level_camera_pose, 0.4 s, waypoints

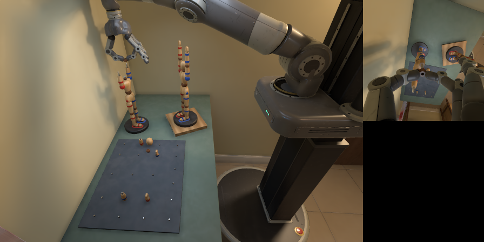R -277 318 863, 4 100 -4, 99 -3 12, 11, tips 0 -20 158, 30 94 177, 0 14 159, -30 97 176. Base. Camera 692, -2 63 78, 100 4 0
R431579466504600496599497512011t500500500i500500500m500500500r500500500 B500500500

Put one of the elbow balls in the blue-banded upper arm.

R431580466503600496599497512000t500504498i500501500m500494497
